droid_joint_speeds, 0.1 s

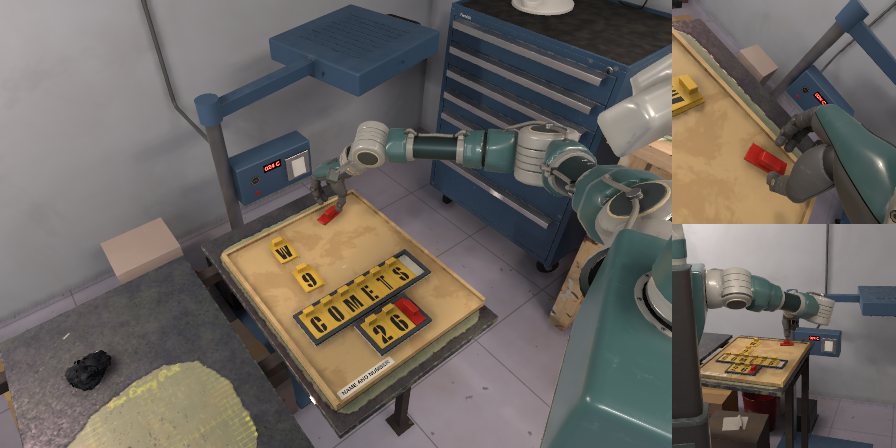R joints 49 58 -55 77 54 -51 30, 633 -396 64, 0 1 -100, 99 -16 0, 32, tips 15 23 124, 23 70 125, 7 70 125, -10 41 66, -21 39 59. Torso joints 719. Camera 172 328 808, 38 -62 -69, -87 -50 -4

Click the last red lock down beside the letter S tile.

[-0.04, -0.03, -0.01, -0.04, -0.07, 0.06, 0.03, 0.72, 0.000, 0.025, 0.000, 0.000, -0.021, 0.000, 0.000, -0.025, 0.000, 0.000, 0.000, 0.000, 0.000, 0.000, 0.000, -0.001]
